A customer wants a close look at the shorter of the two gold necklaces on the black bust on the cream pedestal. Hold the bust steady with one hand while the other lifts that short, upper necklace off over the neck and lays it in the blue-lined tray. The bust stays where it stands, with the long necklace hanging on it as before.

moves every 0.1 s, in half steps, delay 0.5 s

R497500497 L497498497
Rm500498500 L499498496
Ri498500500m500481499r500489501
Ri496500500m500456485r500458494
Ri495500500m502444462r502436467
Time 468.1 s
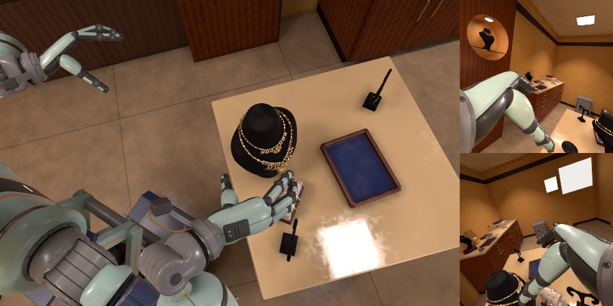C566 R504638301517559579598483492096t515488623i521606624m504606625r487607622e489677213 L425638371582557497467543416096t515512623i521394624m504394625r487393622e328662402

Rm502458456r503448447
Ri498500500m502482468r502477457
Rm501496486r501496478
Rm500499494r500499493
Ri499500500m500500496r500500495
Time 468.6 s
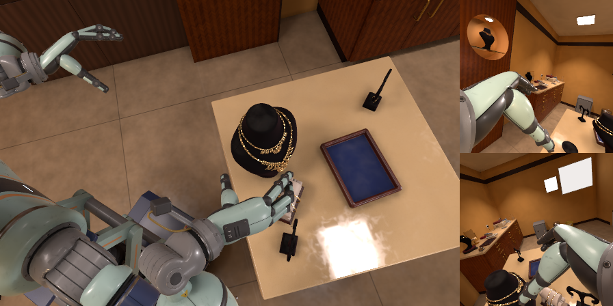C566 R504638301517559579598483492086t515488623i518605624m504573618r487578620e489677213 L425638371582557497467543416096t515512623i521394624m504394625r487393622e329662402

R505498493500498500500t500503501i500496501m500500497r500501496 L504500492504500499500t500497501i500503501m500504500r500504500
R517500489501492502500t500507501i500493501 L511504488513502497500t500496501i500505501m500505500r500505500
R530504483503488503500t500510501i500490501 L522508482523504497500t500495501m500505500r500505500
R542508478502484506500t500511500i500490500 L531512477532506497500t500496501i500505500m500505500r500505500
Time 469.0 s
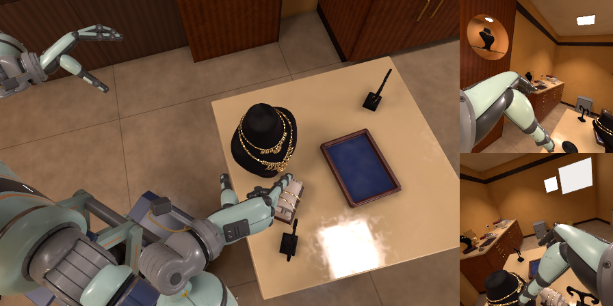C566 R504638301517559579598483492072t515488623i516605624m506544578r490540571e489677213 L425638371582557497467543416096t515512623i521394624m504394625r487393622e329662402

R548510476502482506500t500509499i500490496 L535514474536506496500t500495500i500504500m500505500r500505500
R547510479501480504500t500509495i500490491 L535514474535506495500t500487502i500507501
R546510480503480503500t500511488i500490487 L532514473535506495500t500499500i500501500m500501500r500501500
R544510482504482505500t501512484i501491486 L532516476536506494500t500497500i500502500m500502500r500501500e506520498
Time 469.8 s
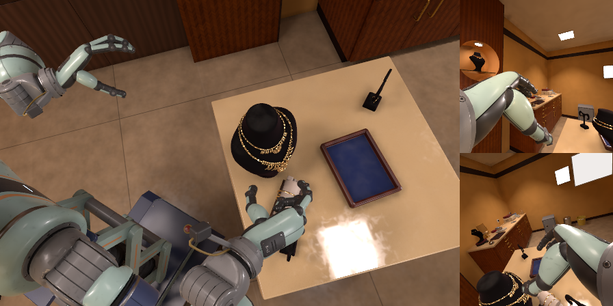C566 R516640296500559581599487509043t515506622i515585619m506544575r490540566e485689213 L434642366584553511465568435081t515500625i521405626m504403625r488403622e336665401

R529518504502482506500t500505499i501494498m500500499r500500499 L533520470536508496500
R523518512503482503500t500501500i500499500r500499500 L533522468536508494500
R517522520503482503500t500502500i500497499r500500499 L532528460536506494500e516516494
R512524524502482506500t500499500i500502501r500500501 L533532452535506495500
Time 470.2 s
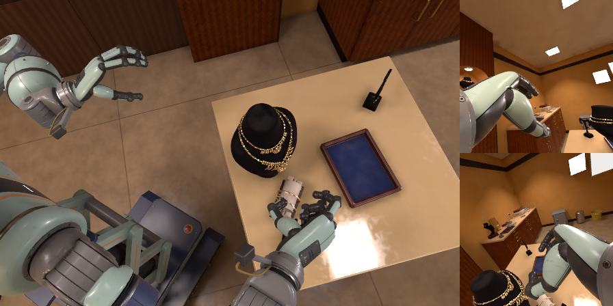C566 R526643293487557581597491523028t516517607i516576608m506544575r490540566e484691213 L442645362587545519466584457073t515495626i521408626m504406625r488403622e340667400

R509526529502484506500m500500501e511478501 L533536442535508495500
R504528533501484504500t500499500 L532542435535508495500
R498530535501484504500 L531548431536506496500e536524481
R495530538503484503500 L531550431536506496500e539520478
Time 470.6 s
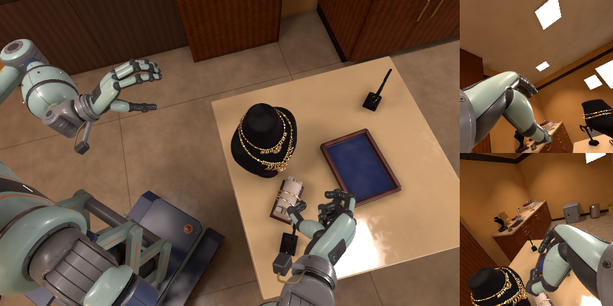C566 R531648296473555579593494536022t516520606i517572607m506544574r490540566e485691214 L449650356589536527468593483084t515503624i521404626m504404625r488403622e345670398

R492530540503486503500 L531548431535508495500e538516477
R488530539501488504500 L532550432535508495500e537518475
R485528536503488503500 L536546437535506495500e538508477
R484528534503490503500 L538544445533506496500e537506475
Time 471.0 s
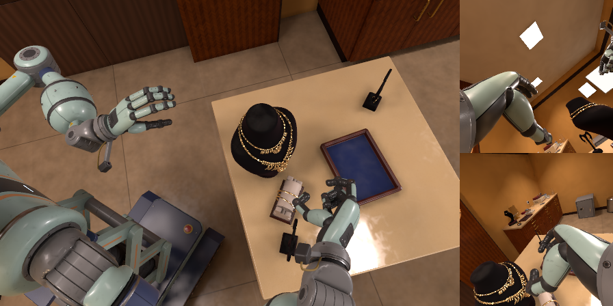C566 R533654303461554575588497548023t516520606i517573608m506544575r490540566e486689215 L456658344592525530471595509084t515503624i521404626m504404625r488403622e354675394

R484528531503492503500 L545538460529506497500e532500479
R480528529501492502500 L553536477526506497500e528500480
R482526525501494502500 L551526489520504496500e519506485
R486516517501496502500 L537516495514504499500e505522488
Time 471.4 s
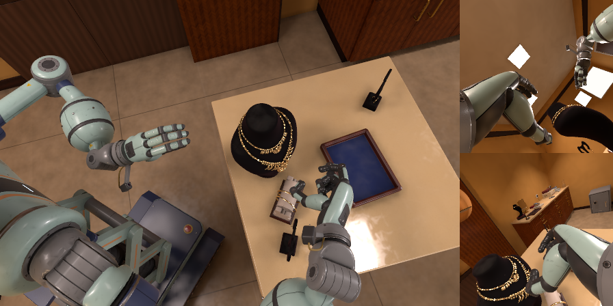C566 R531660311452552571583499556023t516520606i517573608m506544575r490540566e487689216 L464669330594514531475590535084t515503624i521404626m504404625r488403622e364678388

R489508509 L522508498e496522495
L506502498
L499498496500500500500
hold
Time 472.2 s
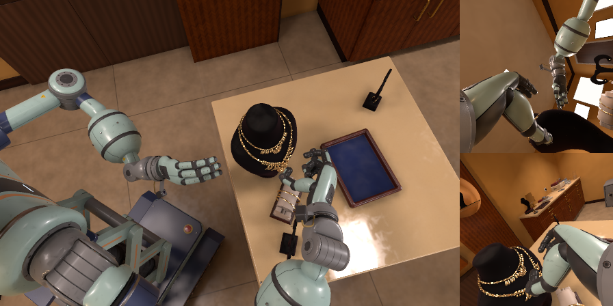C566 R526669321446550568578500562023t516520606i517573608m506544575r490540566e487690217 L479678324596503529480579558084t515503624i521404626m504404625r488403622e371682382

R493496495
hold
L497498497
hold
L500498497
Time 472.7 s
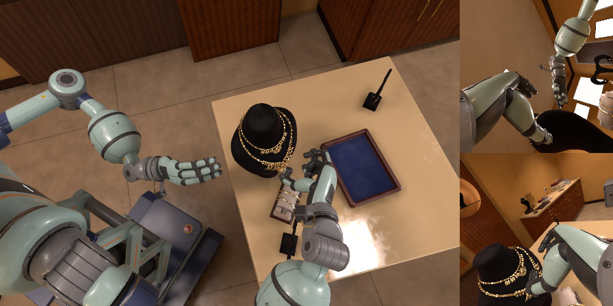C566 R526669320446550568578500562023t516520606i517573608m506544575r490540566e487690217 L479678324596503529480579558084t515503624i521404626m504404625r488403622e372682382

R494500499 L511498501502502499500e494512499
R490502500500500500500 L522498505502504499500e492528494
R485504504 L533500512500504500500e494534489
R485506507500502500500 L539500512t500498500i500501500m500502500r500502500e500532484
R484508508 L537500511500502500500t500494500i500504500m500505500r500505500e503532482
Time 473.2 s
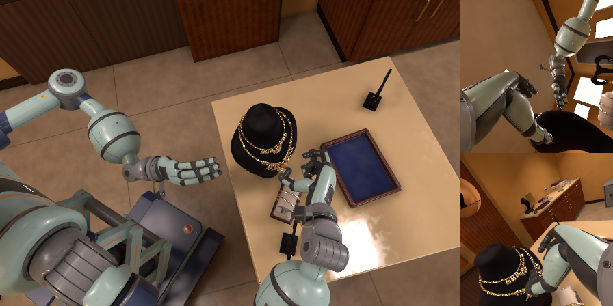C566 R526668320446550568578500562023t516520606i517573608m506544575r490540566e487690217 L479678323596503529480579558084t515503624i521404626m504404625r488403622e372681382

R485506507500502500500 L534498506t500491500i500507500m500509500r500508500e505530481
R487504506 L523500502t500495500i500510500m500505500r500505500e504524483
R490500503 L514498501t500495500i500504500m500505500r500505500e503516487
R492500499 Lt500496500i500503500m500504500r500504500e501508494
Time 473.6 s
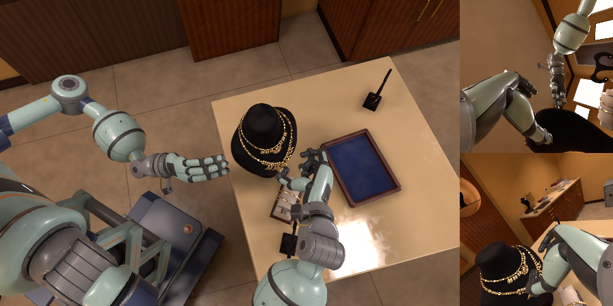C566 R524670322447550568579500562023t516520606i517573608m506544575r490540566e486691217 L486678326596503527481579558084t515503624i521404626m504404625r488404622e371688379

Li500499500m500501500
Lt500492500i500503500m500502500
R497496497 Lt500498500i500501500m500503500r500502500
Lt500496500i500505500m500506500r500506500
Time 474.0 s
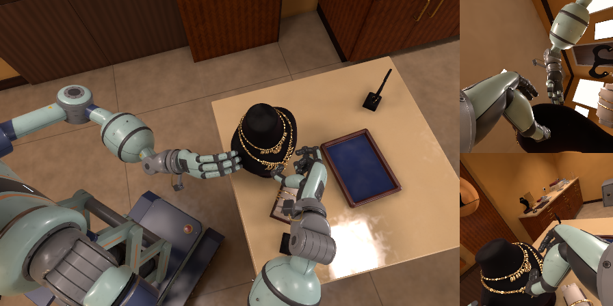C566 R522671324447550569579500561023t516520606i517573608m506544575r490540566e486692216 L492679328596503526482579559068t515495624i521413626m504411625r488411622e372693375

Lt500495500i500507500m500509500r500509500
Lt500491500i500510500m500510500r500511500
L499498496t500489500i500511500m500511500r500511500
Li500505500m500505500r500505500
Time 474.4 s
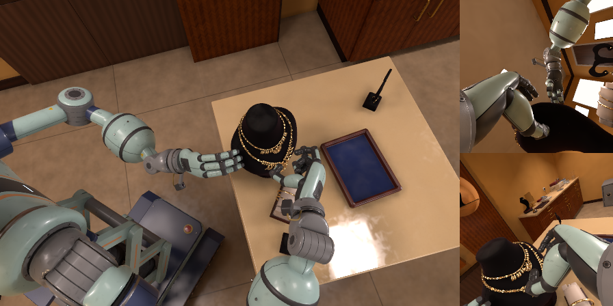C566 R522671324447550569579500561023t516520606i517573608m506544575r490540566e486692216 L492679328596503526482579559059t515488624i521415626m504415625r488414622e372693375

Lt500497500i500505500m500501500r500504500
Lt500501500i500502500m500501500
Lt500498499i500504499m500503499r500505500
Lt500494499i500505499m500504499
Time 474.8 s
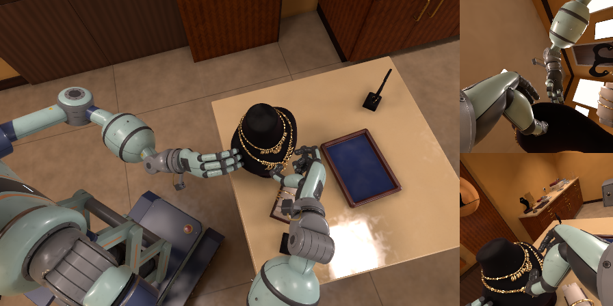C566 R522671324447550569579500561023t516520606i517573608m506544575r490540566e486692216 L492678328596503526482579559041t515481624i521424626m504426625r488426622e373693375

hold
Lt500494499i500504499m500505499r500503500
Lt500497499r500503500
Lm500505499r500501500
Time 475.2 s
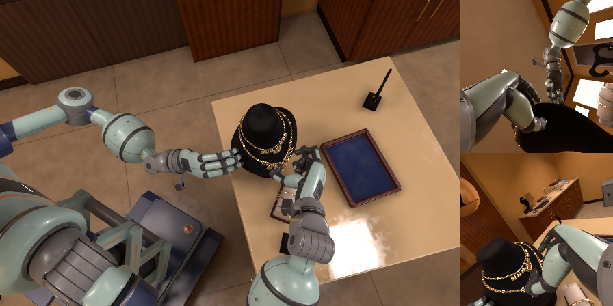C566 R522671324447550569579500561023t516520606i517573608m506544575r490540566e486692216 L492678327596503526482579559035t515478624i521429626m504427626r488431622e373693375

Li500502500r500502499
Lt500497500
hold
R496500498 Lr500501500
R493502504500502500500 Lt500496499m500505499
R489506509500504500500
R485508513500504500500 Lt500498500
R481512515501504502500 Lt500499500i500501500m501504499
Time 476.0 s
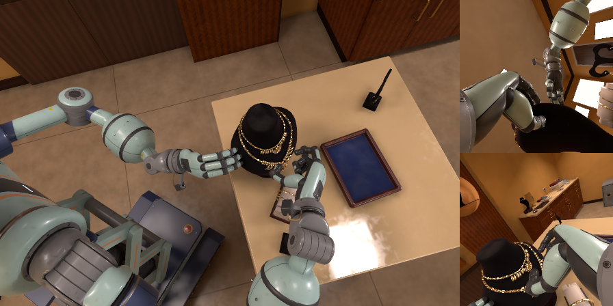C566 R522671323447550569579500561023t516520606i517573608m506544575r490540566e486692216 L492678327596503526482579559028t515474624i521433625m504428625r487434621e373693375

R483512517503504500500 Lt500501500
R486512514 Li500500501
R488508510500500500500 Lt500501500
R491504508
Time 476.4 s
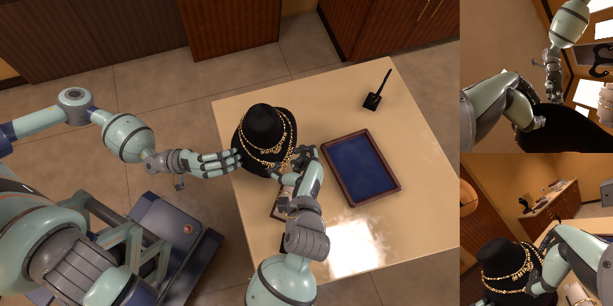C566 R520672326449550570581500559023t516520606i517573608m506544575r490540566e485692216 L492678327596503526482579559028t515473624i521433625m503428626r487434622e373693375

R492502506 Li500500499
R493500504
Lt500501500
Lt500499500i500501500
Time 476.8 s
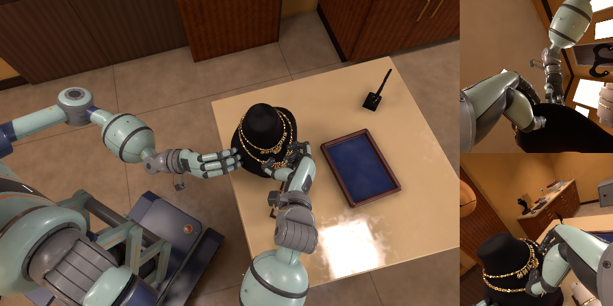C566 R518675329450550571582500557023t516520606i517573608m506544575r490540566e485693216 L492678327596503526482579559029t515475624i521433626m504428626r487434622e373693375

Lt500495499i500503499m500505499
hold
R496498498t500501500i500498500
Rt500504500i500495500 Lm500506499r500502500
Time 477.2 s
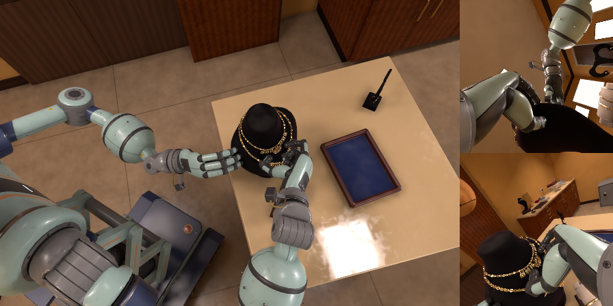C566 R517675330450550571582500557023t516520606i517573608m506544575r490540566e485693216 L492678327596503526482579559029t515474624i521433625m504428626r487434622e373693375

R496500501t501508500i501492500 Li500502500
Rt501510500i500495500
Rt501509500i501495500 Lt500497500m500505499r500502499
R496498498t500504500 Lt500499500i500501500m500504499
Rt500495499i501497499m500500499r500500499 Li499500500
Rt500494500i500499500 Lt499500500i500499500r500501500
R497500500t500499500i500498500
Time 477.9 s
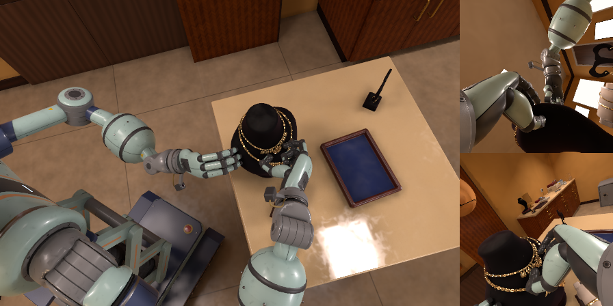C566 R516676331450550571582500557015t517525606i517568608m506544575r490540566e485693216 L492678327596503526482579559027t515473624i521434625m504429626r487435622e373693375

Lt500501500
Rt500504500m500500501r500500501 Lm501503499
R497498497t500501500i500499500
Rt500503499i500496499m500500498r500500499 Lt500501500
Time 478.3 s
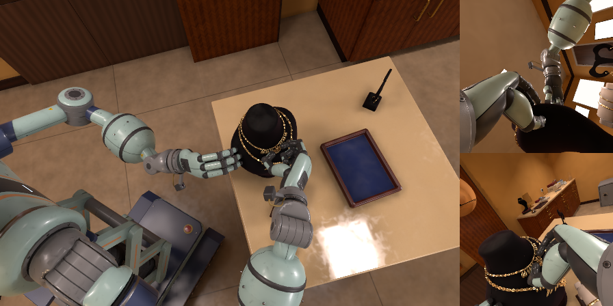C566 R516675331450550571582500557010t517528606i518564607m506544574r490540566e485693216 L492678327596503526482579559028t515474624i521433625m504429626r487435621e373693375

Rt500502500i500499500m500499500r500500499 Lt500499500
Ri500498500m500500499 Lt500498500i500501500m500504499
Ri500501501m500500501r500500501 Lt500497500i500502500
hold
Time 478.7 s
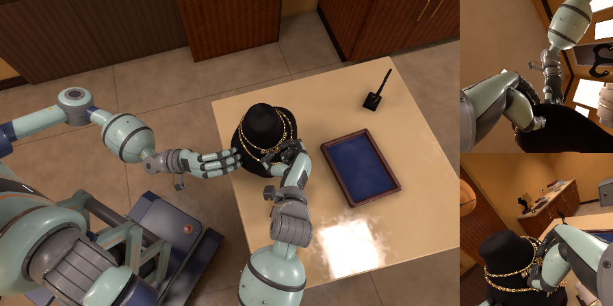C566 R516676331450550571582500557008t517530606i518563608m506544574r490540566e485693216 L492678327596503526482579559029t515475624i521433625m504429626r487435622e373693375

Ri500501500 Lt500499500i500501500
Rm500500501 Lt500500499i500499500
Lt500501500
Lm500503499
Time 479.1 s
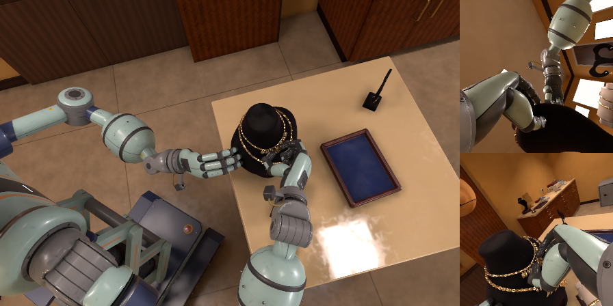C566 R516675331450550571582500557005t517532606i518561608m506543573r490540565e485693216 L492678327596503526482579559029t515475624i521433625m504429626r487435622e373693375

hold
Lt500499500i500501500
hold
Rt500497500i499503500 Lt500496499i500502500m500505499
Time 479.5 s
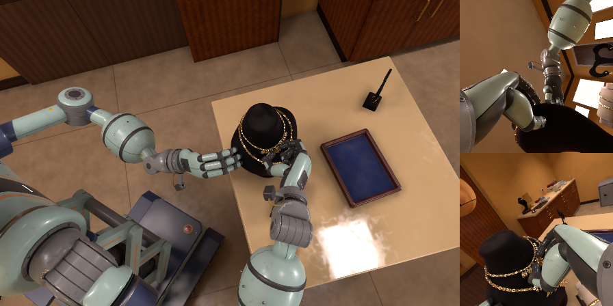C566 R516676331450550571582500557005t517532606i518562608m506543574r490540566e485693216 L492678327596503526482579559029t515475624i521433625m504429626r487435622e373693375

R499500496t500493502i499507500 Lt500495499i500503500
R502502493t500490500i499510500 Lt500495499r500502499
R505504493t499491501i499509500 Lm501506498
R505506496
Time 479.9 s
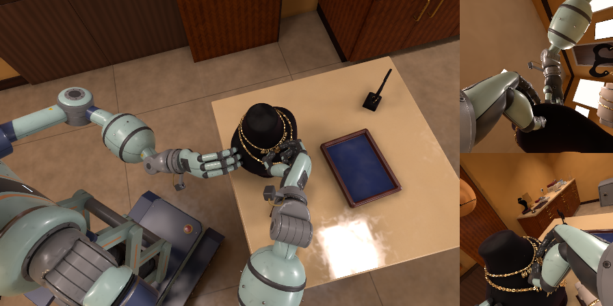C566 R516676331450550571582500557005t517532606i518562608m506543574r490540566e485693216 L492678327596503526482579559029t515475624i521433625m504429626r487435622e373693375

R503506497t499497500
Rt500499499 Lm500505499r501501500
hold
R496500501
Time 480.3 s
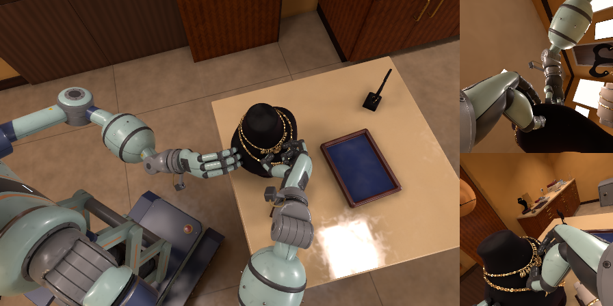C566 R517676331450550571582500557020t517523607i517571608m506543574r490540566e485693216 L492678327596503526482579559027t515474624i521434625m504429626r487435621e373693375

R494500502
R493498504
R493498504
R494498502
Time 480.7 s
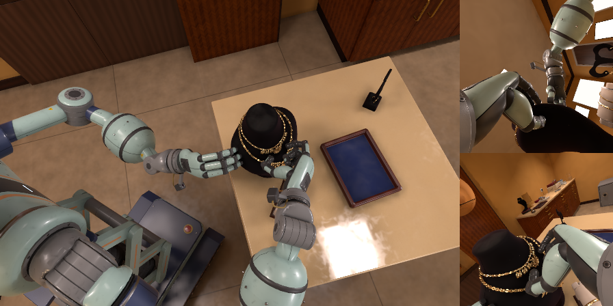C566 R518677331450550571582500557023t517520606i517574608m506543574r490540566e485693216 L492678327596503526482579559027t515474624i521434625m504429626r488435622e373693375

Lt501496499
hold
hold
Rt500502500i500498500 Li500503499
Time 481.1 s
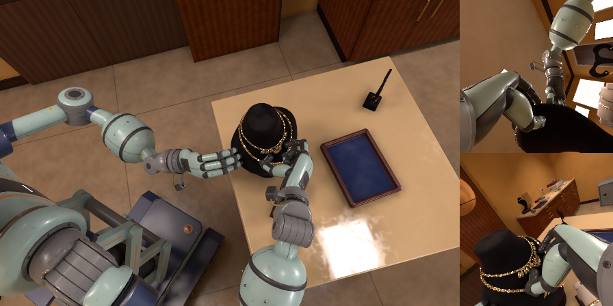C566 R517677332450550571582500557023t517520606i517574608m506543574r490540566e485693216 L492678327596503526482579559027t515474624i521434625m504429626r488435622e373693375

Rt501506500i501494500
Rt501509500i501491500
Rt501509500i501495500
Rt500500499i500499499m500500499r500500499
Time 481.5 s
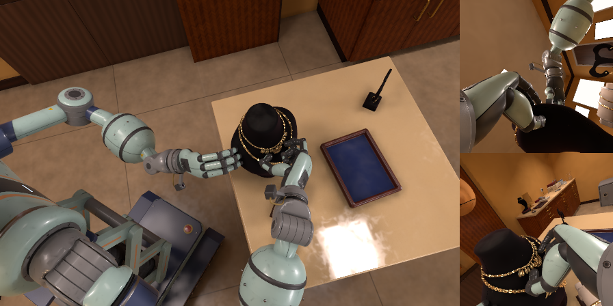C566 R517677332450550571582500557023t516520606i517574608m506543574r490540566e485693217 L492678327596503526482579559027t515473624i521434625m504429626r488435622e373693375

Rt500500499i500498498m500500497r500500497
Rt500500499
R496498498m500500497r500500497
R494498499t500502500i500497500m500500497r500500497 Lr500501500
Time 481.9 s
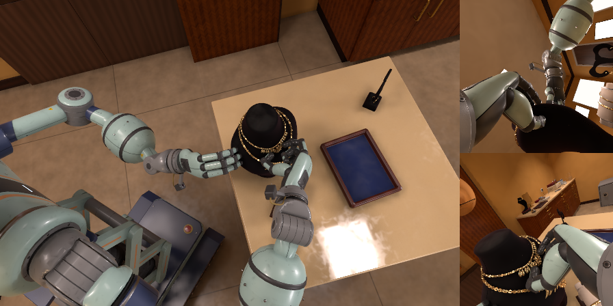C566 R517677332450550571582500557012t517528606i517566608m506543574r490540566e485693217 L492678327596503526482579559027t515473624i521434625m504429626r488435622e373693375

Rt500502500m500500497
Rt500502500i500497500m500500497r500500497
Rt500503500m500500497r500501497
Ri501496500m500500497 Lr500502499
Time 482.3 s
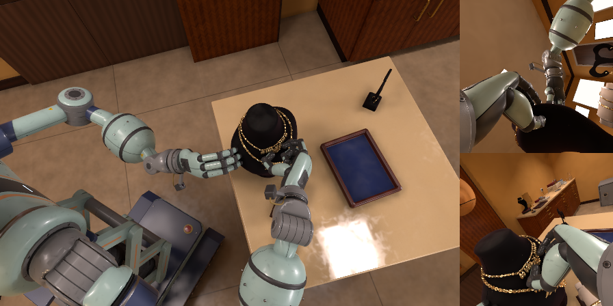C566 R517677332450550571582500557011t517528605i518565606m506543571r490540563e485693217 L492678327596503526482579559027t515473624i521434625m504429626r488435622e373693375

R496500501i501496499r500501498
Rt501503499m500501498r500501499
R496500498 Lr500501500
Lm501506498
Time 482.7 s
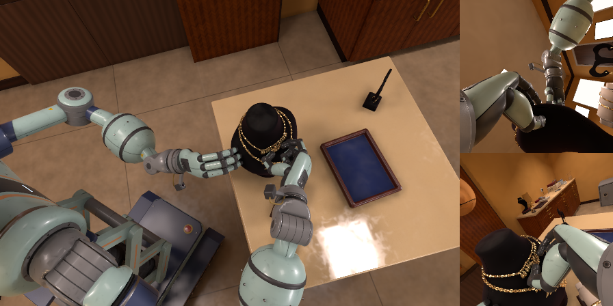C566 R517677332450550571582500557009t517530606i518564607m506543568r490541559e485693217 L492678327596503526482579559027t515473624i521435625m504429626r488435622e373693375

hold
hold
hold
R497492497
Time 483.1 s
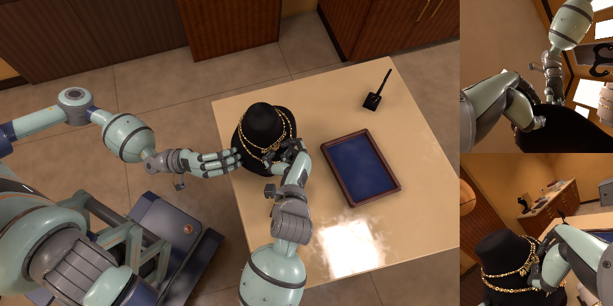C566 R517677333450550571582500557009t518530606i518564608m506544565r490542558e485693217 L492678328596503526482579559027t515473624i521435625m504429626r487435621e373693375

R497484497500500500500
R499476496497504500500
R499470493496508498500
R499458493492514496500
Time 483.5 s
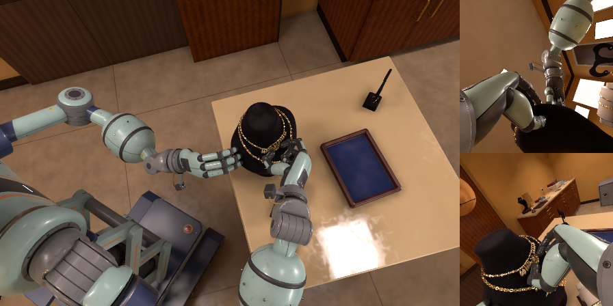C566 R517677332450550571582500557009t518530606i518564608m506544565r490542558e485693217 L492678328596503526482579559026t515473624i521435625m504429626r487435622e373693375

R501452494486518496500
R499448496481522495500
R495450497479526497500
R490450500479526494500t500503499i501495498
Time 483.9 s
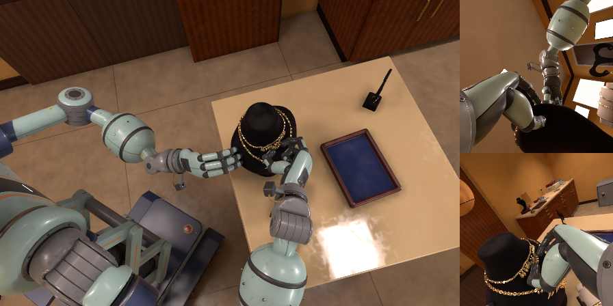C566 R517673332453551572584501555008t518530606i518563607m506544565r490542558e487690217 L492678328596503526482579559026t515473624i521435625m504429626r487435622e373693375

R488452502479526494500
R487454506479528494500
R484456508479528494500
R480458514479526494500
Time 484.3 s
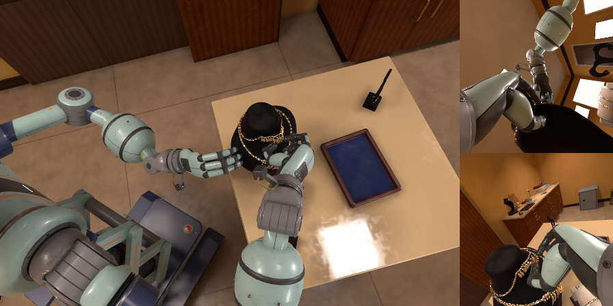C566 R518663332466562571592504540008t518530606i518563607m506544565r490542558e492678217 L492678328596503526482579559026t515473624i521435625m504429626r487435622e373693375

R477460519479526497500
R473458524479526497500e484330562
R469456528481526495500e477346576
R467450532485522494500
